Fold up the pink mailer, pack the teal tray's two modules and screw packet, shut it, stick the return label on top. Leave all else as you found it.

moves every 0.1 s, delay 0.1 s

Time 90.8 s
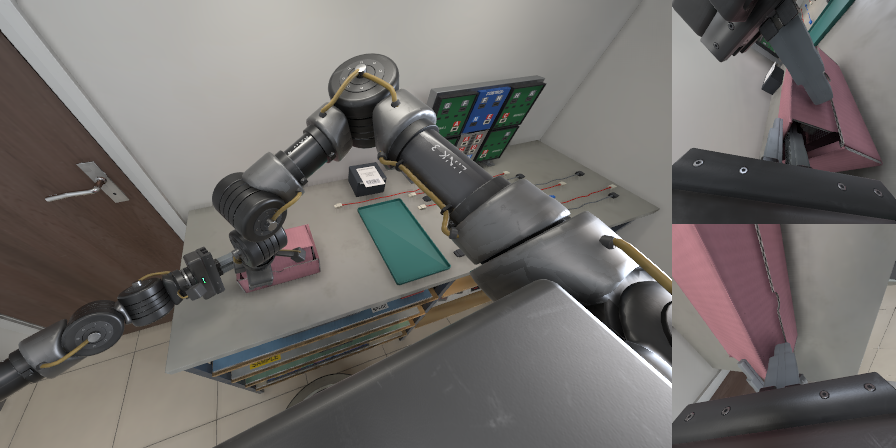C548 R446622322466592521532532411000e508532344 L438622335569522569508592462006e355591237

R509480532488501496500
R505497546485501496500
R502508553486500496500
R498517554491500498500
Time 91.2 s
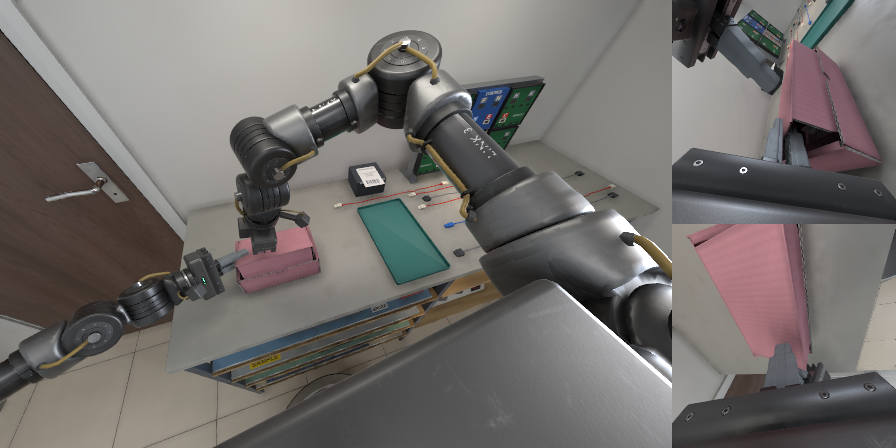C548 R448615335471595506532516406000e521527350 L438622335569522568508592462006e354591237

R496523550e503518505
R497526536
R498523520
R499515508
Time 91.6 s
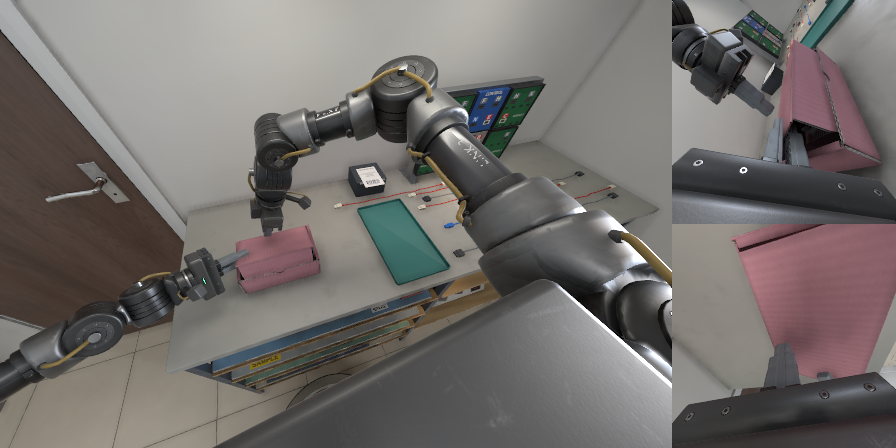C548 R447624353472596500532509406000e524534352 L438623335569522568508592462006e355592237

L499503500499500500529
hold
R500501500
L500502500
